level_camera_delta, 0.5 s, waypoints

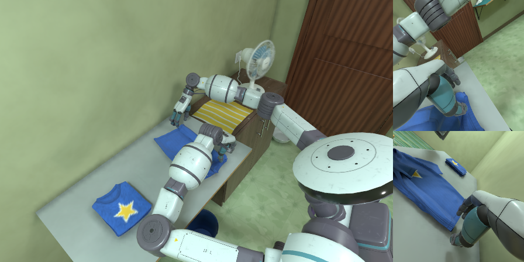R -98 921 1064, -12 99 -3, -62 -9 -78, 59, tips 22 18 154, 30 97 154, 6 97 155. L 146 917 797, 0 100 1, -63 0 -78, 58, tips 21 -18 153, 30 -97 155, 6 -97 154. Camera 970, 0 69 73, 100 0 0

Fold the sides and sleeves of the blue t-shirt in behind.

R501467503501500495500t500499500i500501500m500500500 L499468501499501500499t500500500i500500500m500500500
